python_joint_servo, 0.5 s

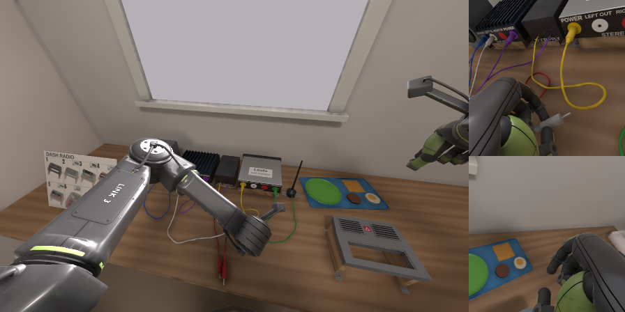R joints 136 65 -110 117 -107 95 -88, 462 -343 1033, 17 4 -99, 71 -70 9, 10, tips 17 29 107, 17 65 108, 6 43 74, -10 40 66, -22 39 59. L joints 88 13 -113 121 -127 103 -19, 382 51 741, 13 -11 -99, -70 -71 -2, 0, tips 17 -36 106, 19 -57 108, 6 -44 63, -10 -42 56, -22 -42 51. Torso joints 290. Base. Head 11 38. Camera 106 15 1272, 77 15 -61, 19 -98 0
right.servo_j([2.368, 1.134, -1.927, 2.045, -1.867, 1.660, -1.539])
right.gripper.move(0.010)
right.move_thumb(0.017, 0.029, 0.107)
right.move_index(0.017, 0.065, 0.108)
right.move_middle(0.006, 0.043, 0.074)
right.move_ring(-0.010, 0.040, 0.066)
right.move_little(-0.022, 0.039, 0.059)
left.servo_j([1.538, 0.228, -1.979, 2.119, -2.213, 1.799, -0.334])
left.gripper.move(0.000)
left.move_thumb(0.017, -0.036, 0.106)
left.move_index(0.019, -0.057, 0.108)
left.move_middle(0.006, -0.044, 0.063)
left.move_ring(-0.010, -0.042, 0.056)
left.move_little(-0.022, -0.042, 0.051)
torso.move(0.290)
base.move(0.000, 0.000, 0.000)
head.move(0.196, 0.661)

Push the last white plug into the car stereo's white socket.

right.servo_j([2.379, 1.128, -1.935, 2.040, -1.861, 1.659, -1.540])
right.move_index(0.017, 0.064, 0.108)
right.move_middle(0.006, 0.043, 0.073)
right.move_little(-0.021, 0.039, 0.059)
left.servo_j([1.671, -0.023, -1.919, 1.868, -1.820, 1.889, -0.036])
left.gripper.move(0.001)
left.move_thumb(0.021, -0.058, 0.091)
left.move_index(0.023, -0.035, 0.092)
left.move_middle(0.006, -0.045, 0.063)
left.move_little(-0.021, -0.041, 0.051)
torso.move(0.288)
